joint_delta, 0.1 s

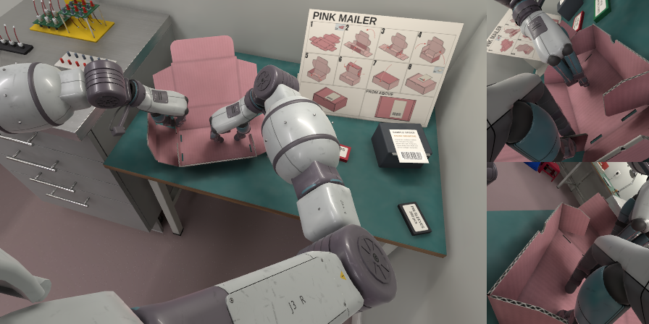R joints 47 38 -42 82 87 -74 -95, 674 -201 24, 25 10 -96, -34 94 1, 16, tips 21 33 153, 23 83 154, 9 54 93. L joints 60 31 -72 102 34 -52 1, 665 -46 66, 32 11 -94, -44 90 -4, 0, tips 20 -47 152, 25 -64 155, 9 -56 79. Torso joints 549. Base. Camera 103 -372 740, 56 12 -82, 21 -98 0

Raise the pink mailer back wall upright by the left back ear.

R500493497483499502490502t505500501i499504501m500500500 L479493493520413486524500t503487496i503516494m500501500 T498 B500500500
